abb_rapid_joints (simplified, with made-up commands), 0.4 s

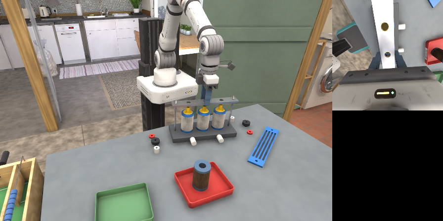R joints 8 22 100 0 58 -80, 574 -74 175, 0 0 -100, 95 -31 0, 40. Torso joints 494. Camera 1187 -577 583, -76 40 -51, 46 89 0
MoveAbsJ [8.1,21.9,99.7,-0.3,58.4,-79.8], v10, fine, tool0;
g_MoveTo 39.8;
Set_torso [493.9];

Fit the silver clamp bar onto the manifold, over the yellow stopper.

MoveAbsJ [8.1,22.7,100.6,-0.3,56.8,-79.8], v40, fine, tool0;
g_MoveTo 0.6;
